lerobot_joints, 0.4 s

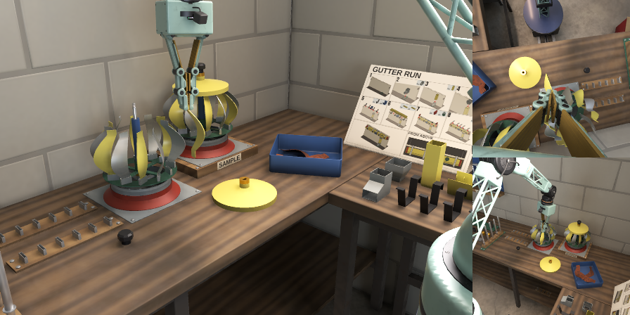R joints 10 38 91 5 55 5, 827 -110 1061, -6 9 -99, 30 95 7, 0. Torso joints 149. Base. Camera -42 624 1371, 64 -67 -38, -73 -69 -1
{"j1.pos": 9.7, "j2.pos": 38.3, "j3.pos": 90.9, "j4.pos": 5.4, "j5.pos": 55.4, "j6.pos": 4.6, "grip.pos": 0, "t1.pos": 148.8, "forward.pos": 0.0, "left.pos": 0.0, "turn_left.pos": 0.0}

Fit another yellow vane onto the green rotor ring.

{"j1.pos": 6.5, "j2.pos": 39.7, "j3.pos": 89.3, "j4.pos": 0.0, "j5.pos": 51.0, "j6.pos": 4.1, "grip.pos": 0, "t1.pos": 148.7, "forward.pos": 0.0, "left.pos": 0.0, "turn_left.pos": 0.0}
